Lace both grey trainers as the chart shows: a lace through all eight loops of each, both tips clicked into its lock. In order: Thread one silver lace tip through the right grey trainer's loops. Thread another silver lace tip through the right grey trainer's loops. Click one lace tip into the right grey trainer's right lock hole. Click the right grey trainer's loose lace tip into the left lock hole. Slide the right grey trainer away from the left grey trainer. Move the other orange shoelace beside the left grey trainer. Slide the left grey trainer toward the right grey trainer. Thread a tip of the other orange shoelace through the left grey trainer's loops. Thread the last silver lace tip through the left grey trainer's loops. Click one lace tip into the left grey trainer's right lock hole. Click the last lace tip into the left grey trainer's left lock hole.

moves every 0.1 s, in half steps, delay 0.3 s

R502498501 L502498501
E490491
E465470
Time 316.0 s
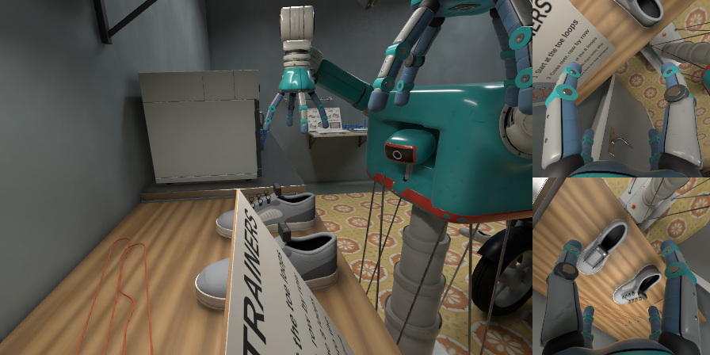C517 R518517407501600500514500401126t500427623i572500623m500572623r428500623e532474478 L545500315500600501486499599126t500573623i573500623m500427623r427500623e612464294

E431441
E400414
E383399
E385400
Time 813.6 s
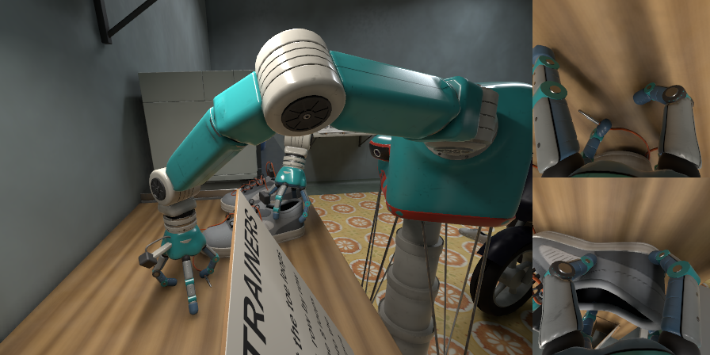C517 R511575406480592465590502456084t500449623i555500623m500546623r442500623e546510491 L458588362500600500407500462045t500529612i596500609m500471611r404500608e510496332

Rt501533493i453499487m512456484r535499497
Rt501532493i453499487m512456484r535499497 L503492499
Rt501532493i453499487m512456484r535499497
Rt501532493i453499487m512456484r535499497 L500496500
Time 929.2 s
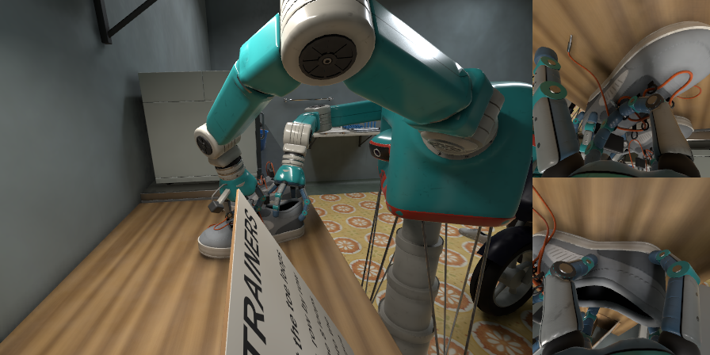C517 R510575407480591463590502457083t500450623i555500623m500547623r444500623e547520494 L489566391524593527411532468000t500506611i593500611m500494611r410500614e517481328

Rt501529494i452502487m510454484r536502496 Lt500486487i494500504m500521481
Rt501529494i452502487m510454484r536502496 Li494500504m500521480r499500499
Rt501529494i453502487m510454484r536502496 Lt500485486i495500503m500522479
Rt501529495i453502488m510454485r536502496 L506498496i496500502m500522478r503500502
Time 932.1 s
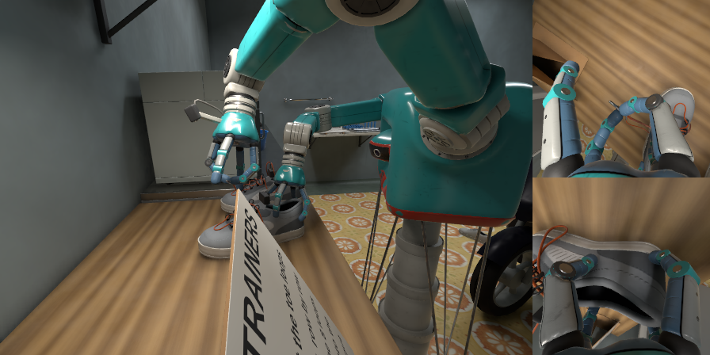C517 R510575407480591463590502457083t500450623i555500623m500547623r444500623e547520494 L482533360481589458403489521000t500506611i575500622m500493611r425500622e528467323

Rt501529494i453502488m510454484r536502496 L459404460490522511500t500491493m500513489e531488479
Rt501529494i453502488m510454484r536502496 L464414466492526505500
Rt501529494i452502487m510454484r536502496 L472436473492534499500i501500500
Rt501529494i453502488m510454484r536502496 L486480491495550485500r499500499
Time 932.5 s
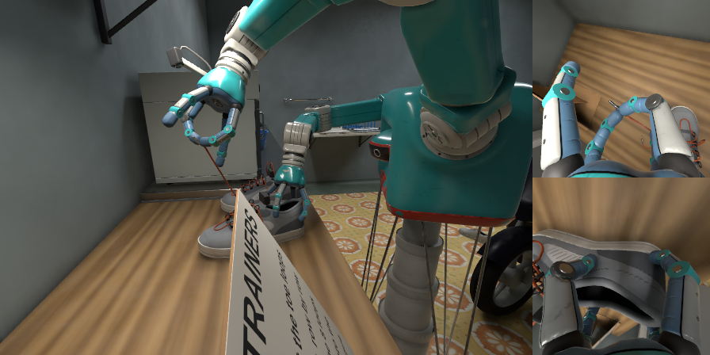C517 R510575407480591464590502457083t500450623i555500623m500547623r444500623e547520494 L471511349458578454413481547000t500506611i574500622m500493611r425500622e537463317

Rt501529494i453502488m510454484r536502496 L505534510497570467500
Rt501529495i453502488m510454484r536502496 L520576526500586453500
Rt501529494i453502488m510454484r536502496 L526598535501594445500
Rt501529494i453502488m510454484r536502496 L528606540502596441500t500490492m500515488e484520498
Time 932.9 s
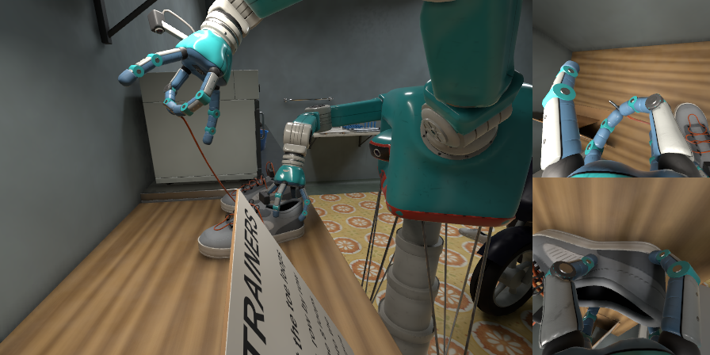C517 R510575407480591464590502457083t500450623i555500623m500547623r444500623e547520494 L468505347452580464430489570000t500506612i575500622m500493611r426500622e540465312

Rt501529494i453502488m510454484r536502496 L527606542502596441500t500489490m500517485
Rt501529495i453502488m510454484r536502496 L516600538502594448500t500487488m500519482
Rt501529495i452502488m510454484r536502496 L500598534500590458500t500488489m500518484
Rt501529495i453502488m510454484r536502496 L475592527498582470500t500487488m500519482
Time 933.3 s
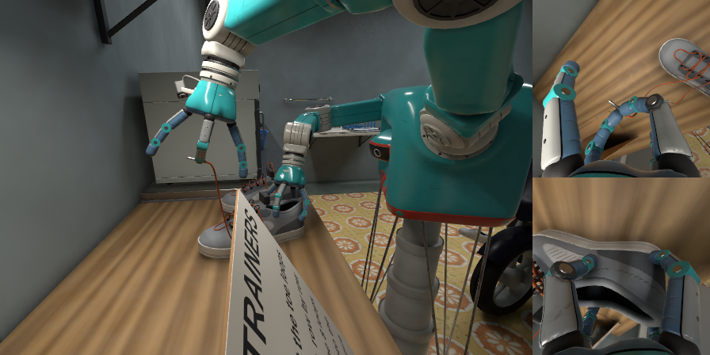C517 R510575407480591464590502457083t500450623i555500623m500547623r444500623e547520494 L474529356478597494499506600000t500506612i575500622m500493611r425500622e537472309

Rt501529494i454502488m510454484r536502496 L450584520499572485500t500486486m500521479
Rt501529494i452502487m510454484r536502496 L433580514499566496500t500484484m500523476e440536555
Rt501529494i452502487m510454484r536502496 L428578512500562500500t500483482m500525473e444542556
Rt501529494i453502488m510454484r536502496 L431578515500554500500
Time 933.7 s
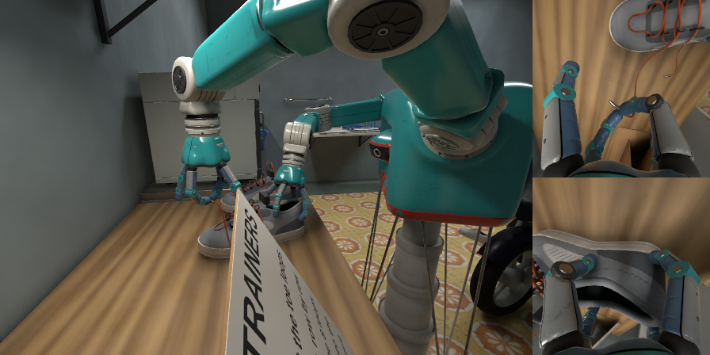C517 R510575407480591464590502457083t500450623i555500623m500547623r444500623e547520494 L469549363500600500557500582000t500506612i575500622m500493611r425500622e524478319

Rt501529494i453502488m510454484r536502496 L439576521500540500500t500483483
Rt501529494i453502488m510454484r536502496 L455564520499524502500
Rt501529494i453502488m510454484r536502496 L472544518501510503500
Rt501529494i453502488m510454484r536502496 L488522510t500484485m500523477
